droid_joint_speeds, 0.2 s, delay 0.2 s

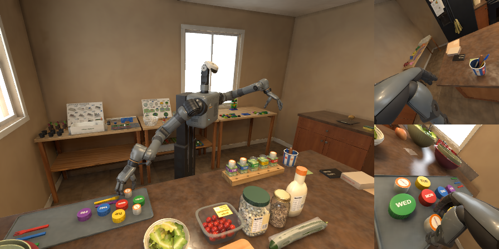R joints -46 11 61 106 22 -64 42, -57 -721 42, 1 1 -100, -17 -98 -1, 51, tips 17 13 124, 27 80 125, 6 80 125, -13 40 66. L joints 4 86 19 124 79 -80 34, 513 382 359, 1 -1 -100, -100 0 -1, 96, tips 17 13 122, 29 -106 123, 6 -107 125, -18 -107 121. Torso joints 782. Base. Camera 626 -1273 701, -47 82 -32, 87 50 1

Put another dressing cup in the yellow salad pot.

[0.00, 0.00, 0.00, 0.00, 0.00, 0.00, 0.00, 0.57, 0.000, 0.023, 0.000, 0.000, -0.028, 0.000, 0.000, -0.028, 0.000, 0.000, 0.000, 0.000, 0.00, 0.00, 0.00, 0.00, 0.00, 0.00, 0.00, 0.00, 0.000, 0.000, 0.000, 0.000, 0.000, 0.000, 0.000, 0.000, 0.000, 0.000, 0.000, 0.000, 0.000, 0.000, 0.000, 0.00]
